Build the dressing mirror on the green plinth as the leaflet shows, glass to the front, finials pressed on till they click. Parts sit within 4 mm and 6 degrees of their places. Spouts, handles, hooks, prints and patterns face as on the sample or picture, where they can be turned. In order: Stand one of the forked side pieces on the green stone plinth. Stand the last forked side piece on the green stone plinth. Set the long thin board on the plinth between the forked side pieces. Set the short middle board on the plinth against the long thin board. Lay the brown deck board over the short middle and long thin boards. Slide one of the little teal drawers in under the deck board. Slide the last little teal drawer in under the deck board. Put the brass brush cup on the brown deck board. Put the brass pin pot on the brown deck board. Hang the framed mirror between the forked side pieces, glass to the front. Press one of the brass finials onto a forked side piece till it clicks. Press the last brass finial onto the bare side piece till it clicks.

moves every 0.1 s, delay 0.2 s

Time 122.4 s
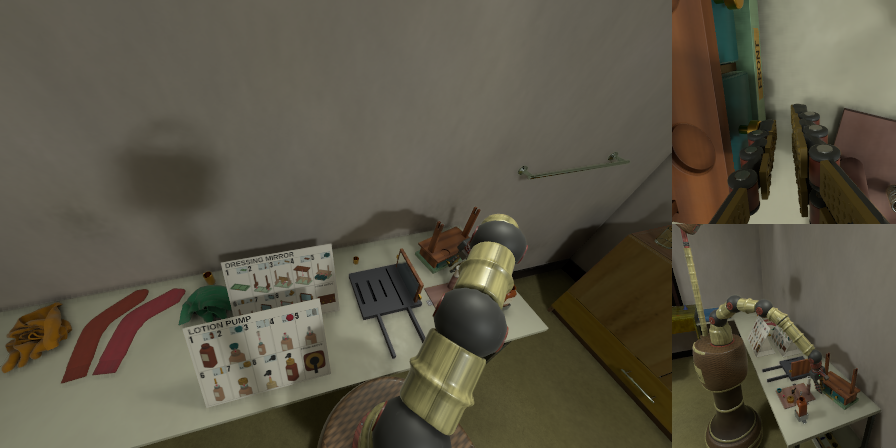C543 R632739433490597522542524413013e588610349 E467543

R499497500
hold
hold
hold
R504494489
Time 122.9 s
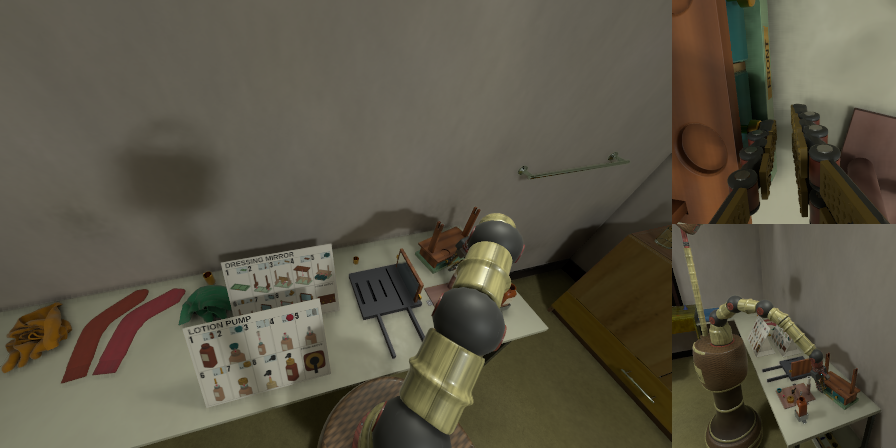C543 R631739435490597523542525413013e587611349 E467543

R509488480
R508469482
R504451491
R500440498
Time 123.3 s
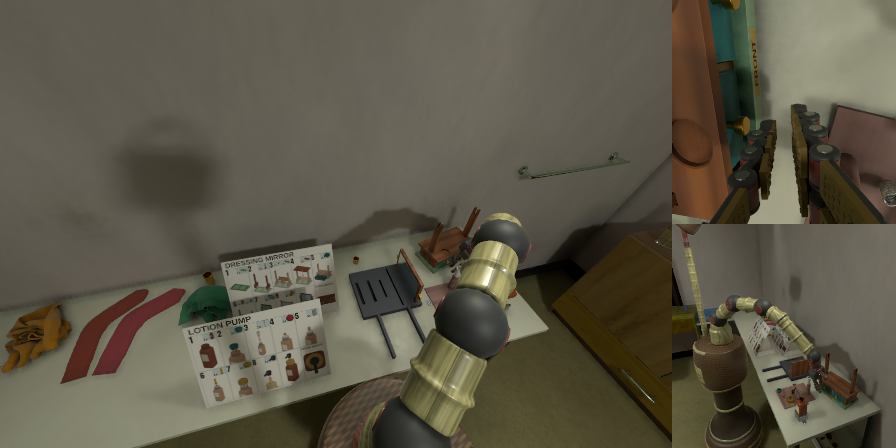C543 R634736430490597523542525413013e588608347 E467543

R498441499
R498441500
R497441500499500500500
R490443500499503500500
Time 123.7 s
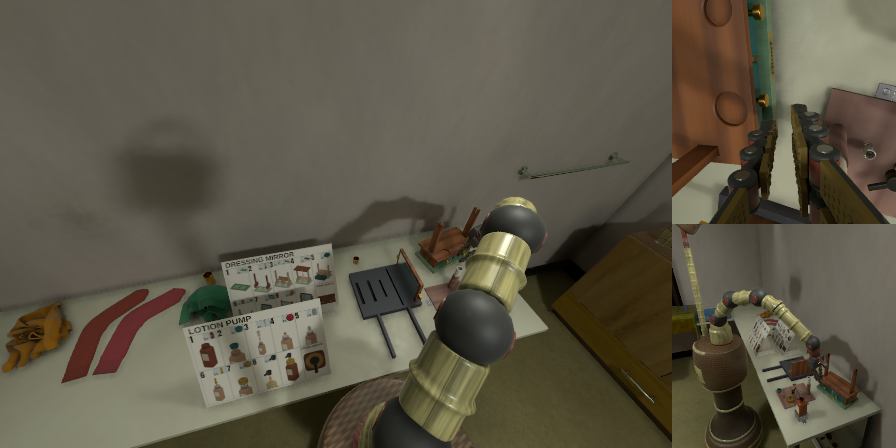C543 R634713430491597523542525413013e586593342 E467543

R481445500499505500540
R470451501498508500500
R460459502498511500500
R452471503497514500500
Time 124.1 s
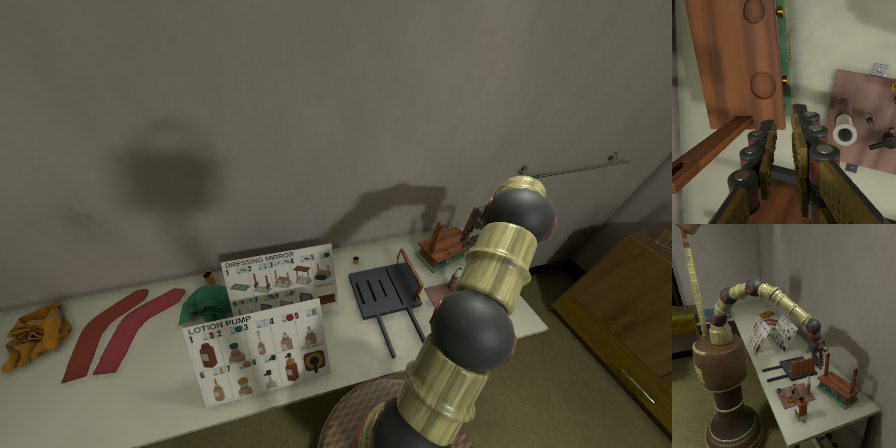C543 R628690430492597523538524411013e579579337 E467543

R448479504497516500500
R445487504497516500500
R444490504497516500500
R444493503497516500500
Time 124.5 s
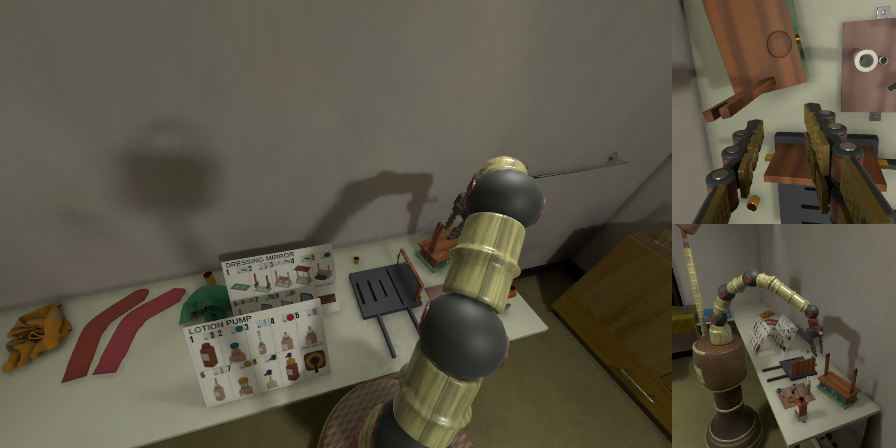C543 R609679432497598520518521404040e566568334 E467543

R444492503497517500500
R444493503497517501500
R444492503497517501500
R444493503498516501500
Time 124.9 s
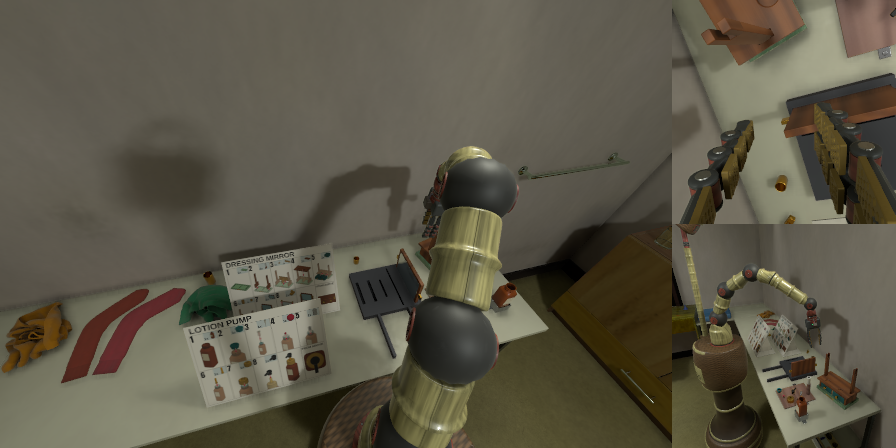C543 R585677434502599516494516402053e553562334 E467543

R444492503498516501500
R444492503497517502500
R444492504497517502500
R444494503497516502500
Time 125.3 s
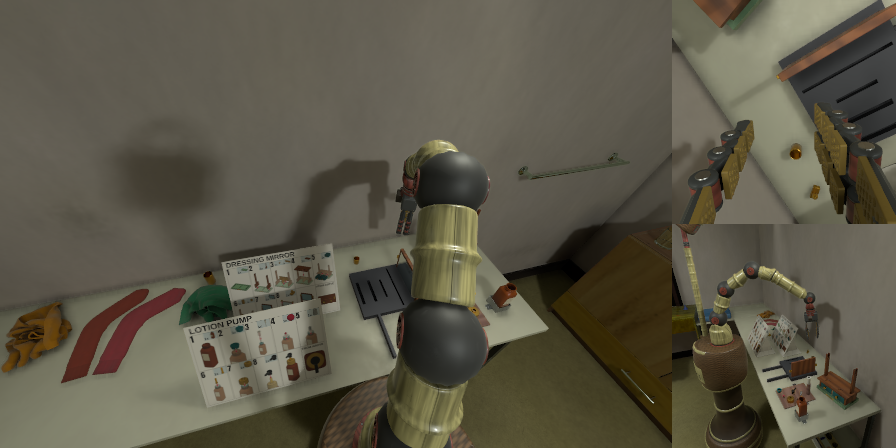C543 R562674437505599512471513405053e542560334 E467543

R444493503498516502500
R444492503498517502500
R444492503498517502500
R444493503498516502500
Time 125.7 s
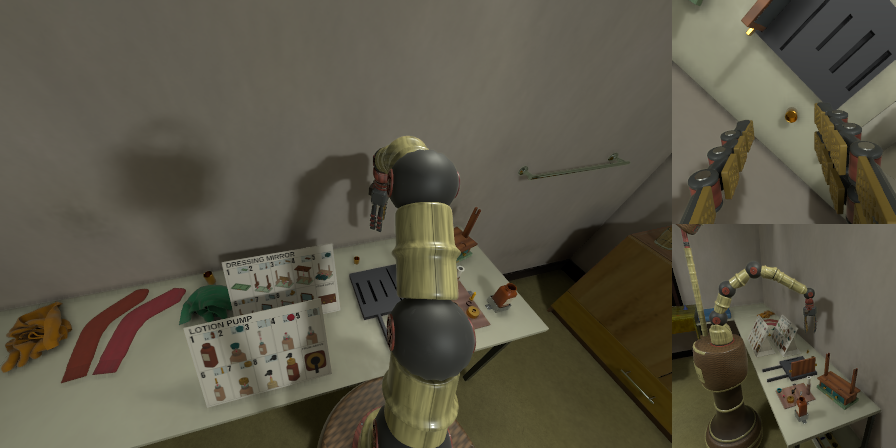C543 R541672439505600508451509413053e532560337 E467543

R444493504498516502500
R443494504498517502500
R443494503499517503500
R444497503499516503500
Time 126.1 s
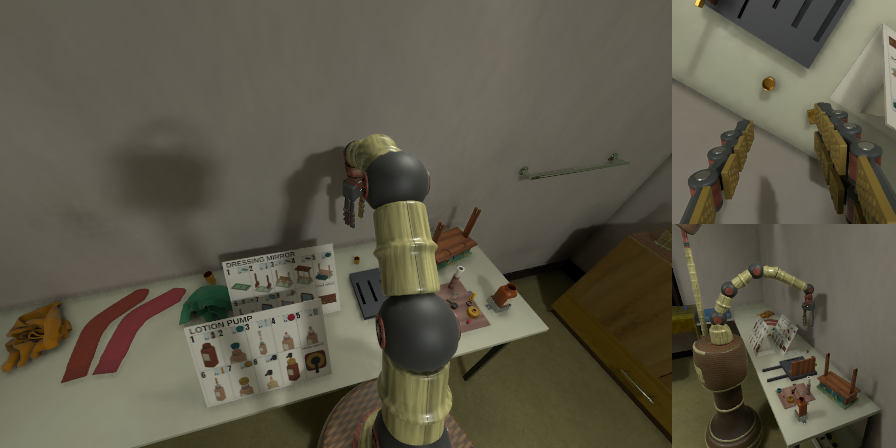C543 R517670441504600503431505428053e523563340 E467543

R447500503499515503500
R458508502499512502500
R473512500499508502500
R488508499500504502500
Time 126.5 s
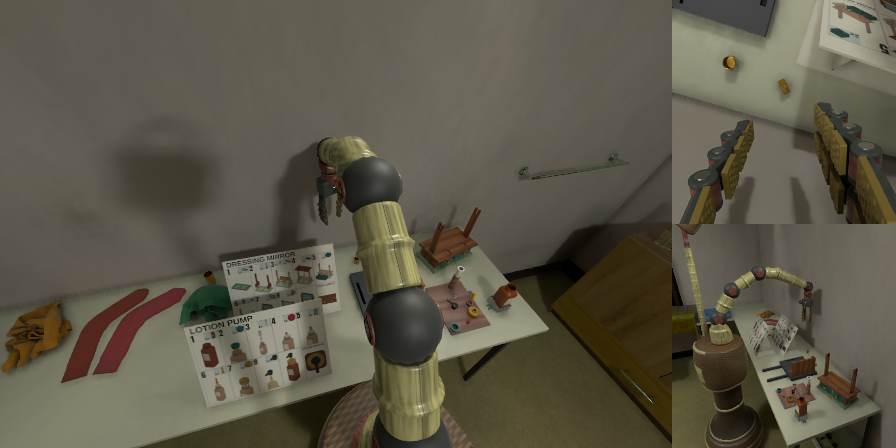C543 R492670444501600500415501448053e513567344 E467543

R497501499
hold
hold
hold
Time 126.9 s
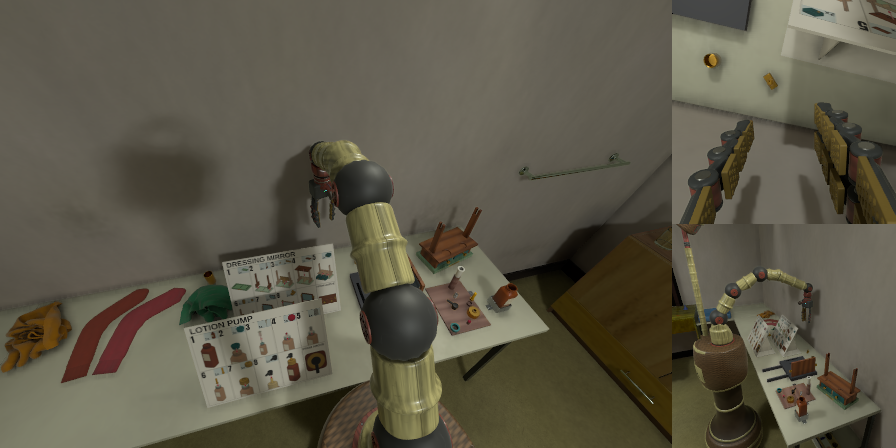C543 R487673444499600500412499453053e510570346 E467543

B502506500
B506517500
B510529500
B514539500
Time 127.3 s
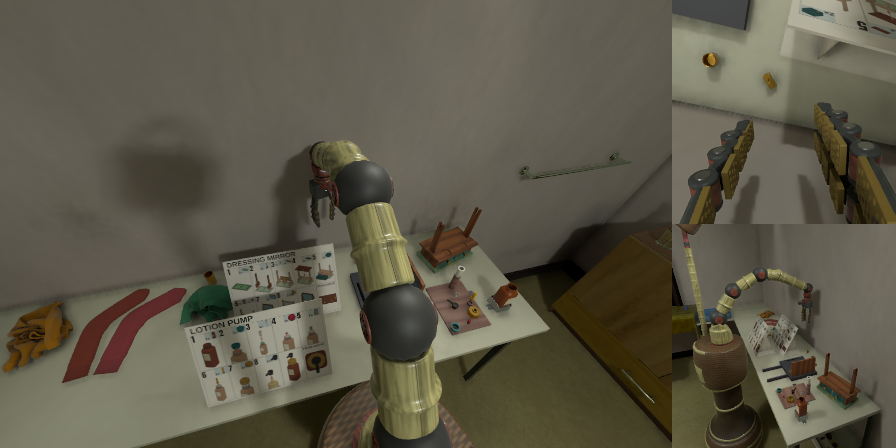C543 R486673444499600500412499453053e510570346 E467543

B517548500
B520555499
B522560499
B522562500
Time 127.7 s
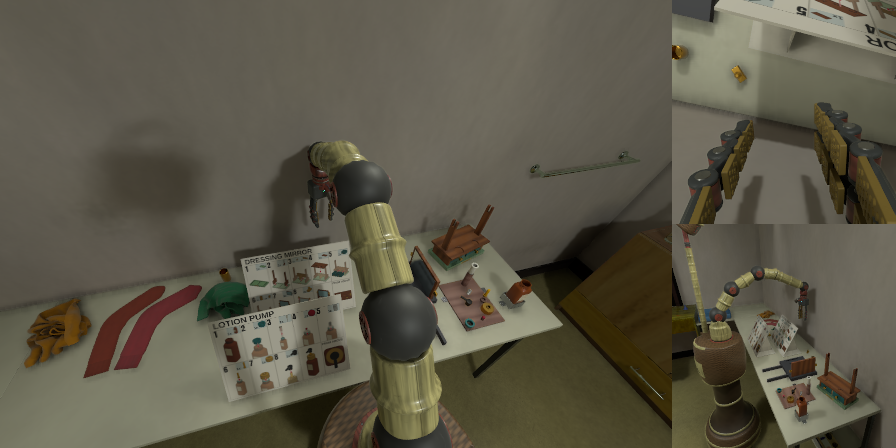C543 R485673444499600500412499453053e512570347 E467543

B522562500
B521559500
B519553500
B516546500
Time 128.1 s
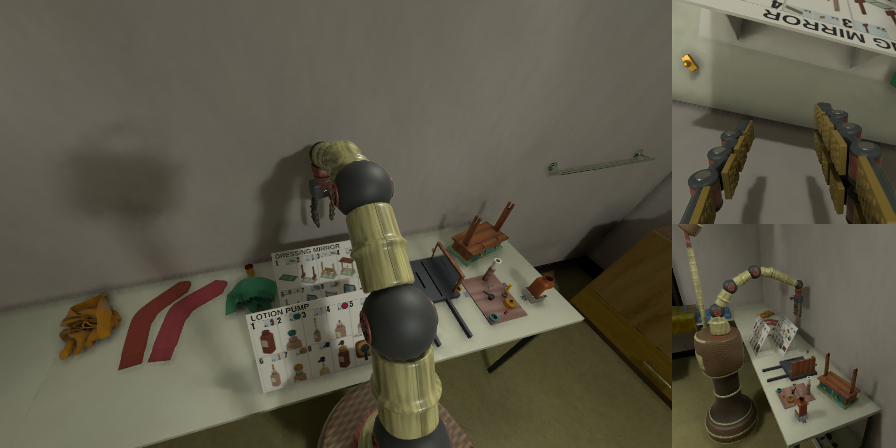C543 R487673444499600500412499453053e514570347 E467543

B513536500
B509525500
B505513500
hold
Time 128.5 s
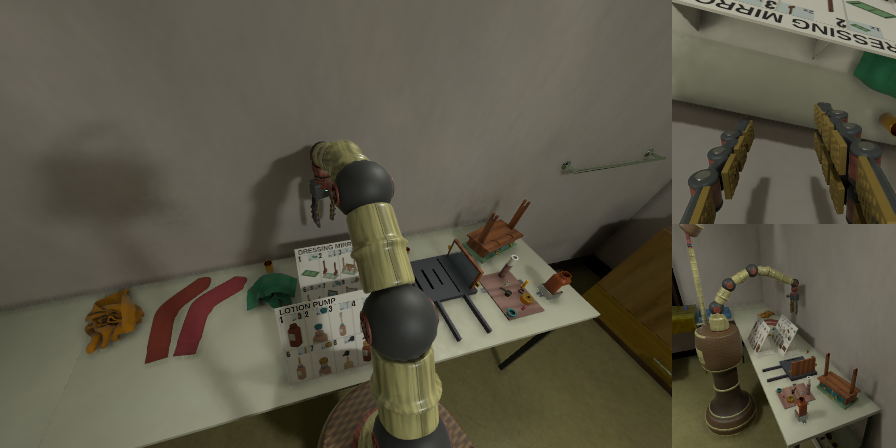C543 R488673444500600500412500453053e514570347 E467543

hold
hold
hold
hold
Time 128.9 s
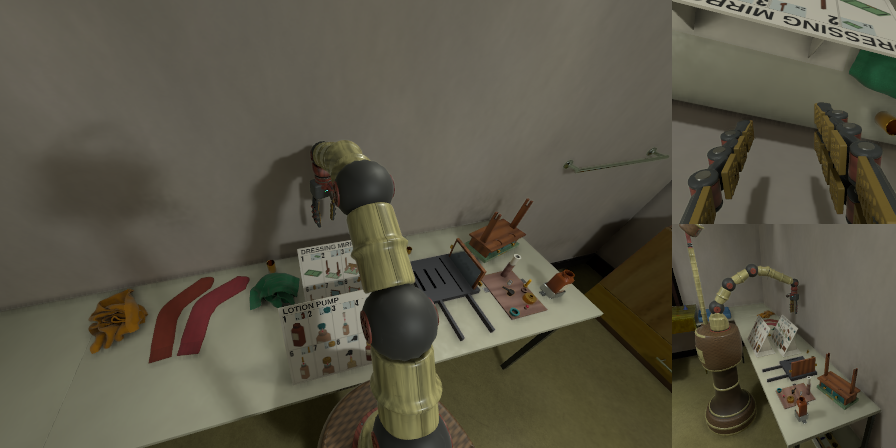C543 R487673444499600500412499453053e510570346 E467543

hold
hold
hold
R490505497500501500500
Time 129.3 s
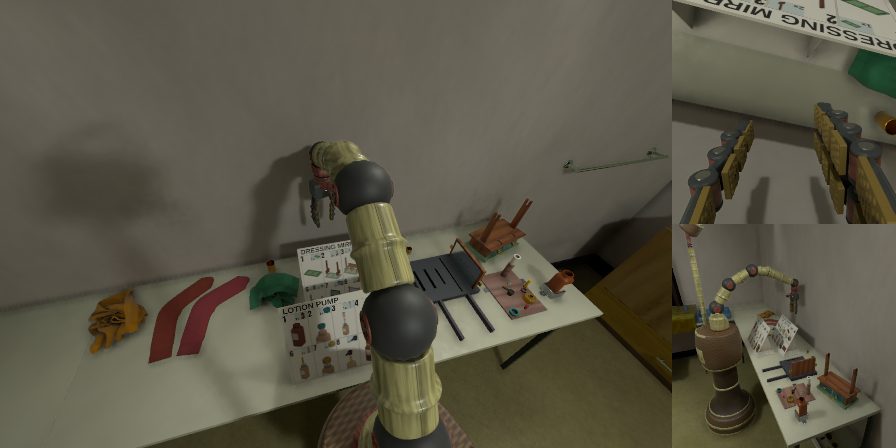C543 R487673444499600500412499453053e511570346 E467543

R477514497
R464524496500502500500
R457528496500503500500
R455530495500503500500
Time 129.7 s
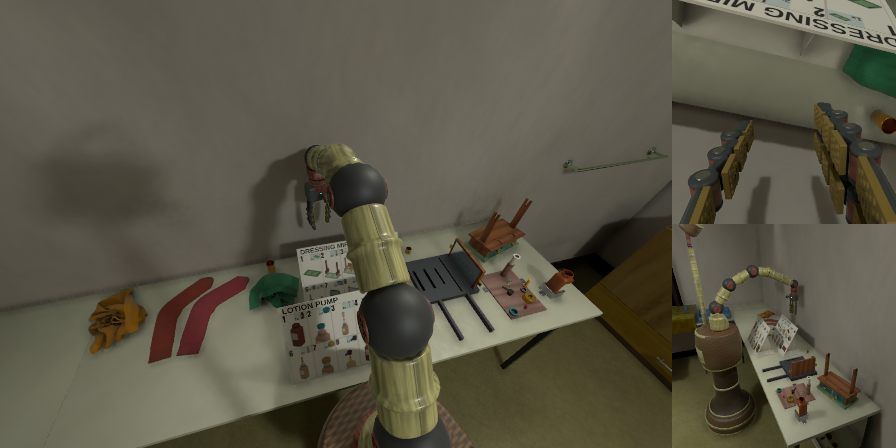C543 R480677444499600499411499454053e508572347 E467543

R456530495501503500500
R456530495501503500500
R455530495501503501500
R455531496500503501500
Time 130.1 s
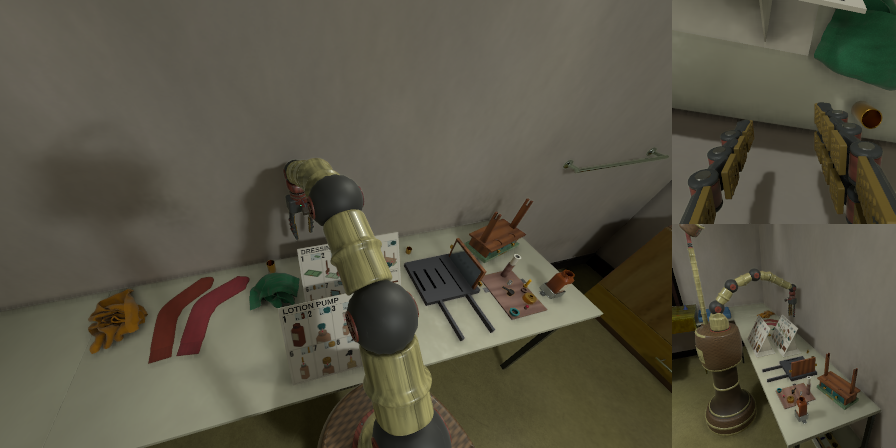C543 R462691443500600499409500458053e499580350 E467543

R455531496500503501500
R456531496501503500500
R457531496501503500500
R459533496501503501500
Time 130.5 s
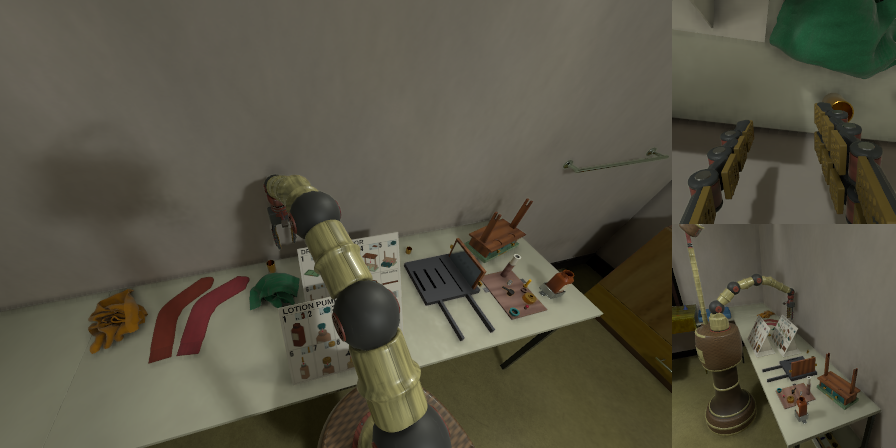C543 R443705441500600499407499462053e488593354 E467543

R463535496500503501500
R473531497500502501500
R484525498
R494512499
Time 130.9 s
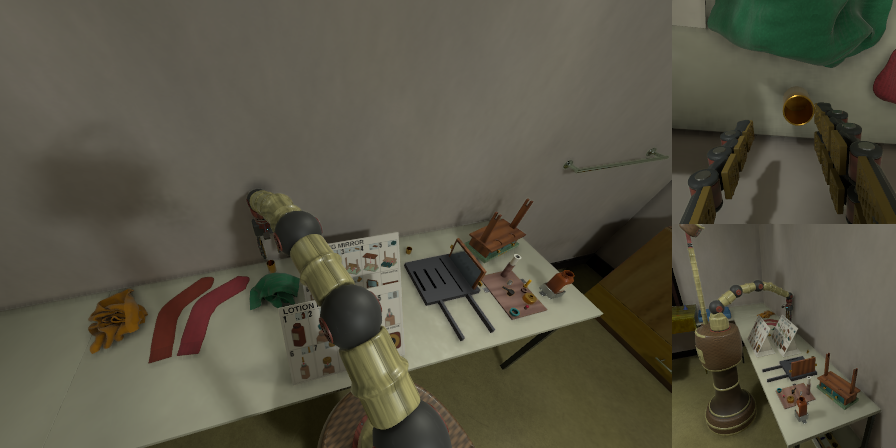C543 R426719440500600499406500466053e477608356 E467543

R500502499
R503497499501501501500
hold
hold
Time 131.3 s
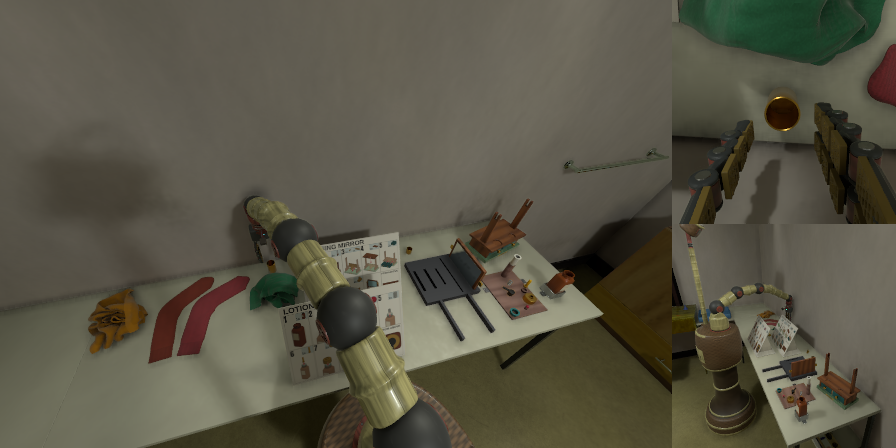C543 R423725440500600499406499467053e475615357 E467543

hold
hold
R502498500
hold
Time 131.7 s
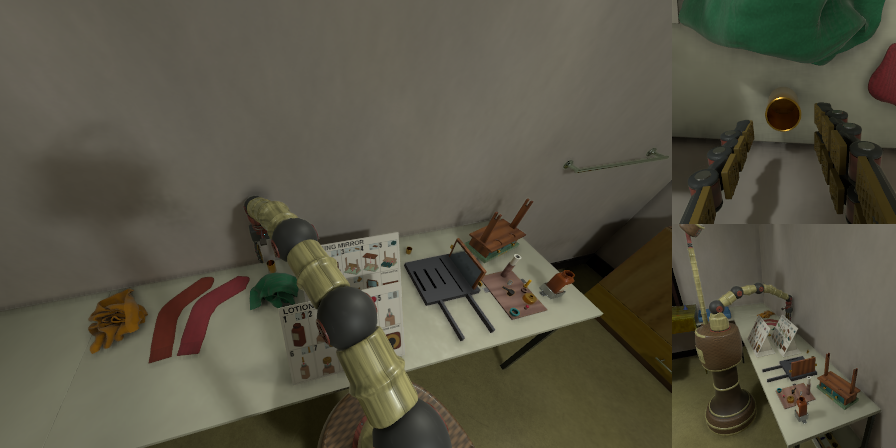C543 R423725440500600499406499467053e475614357 E467543

hold
hold
R502509499
R502520499
R502526499
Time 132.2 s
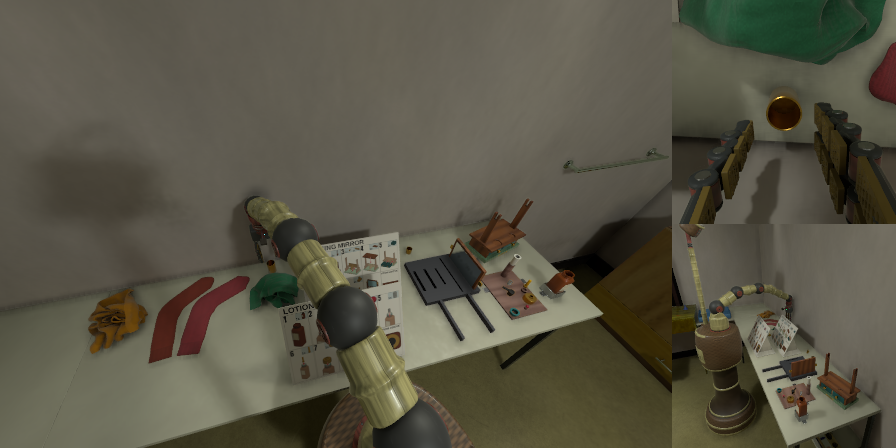C543 R423725440499600499406499467053e475615357 E467543

R501523499
R501520499
R501516499
R502509499
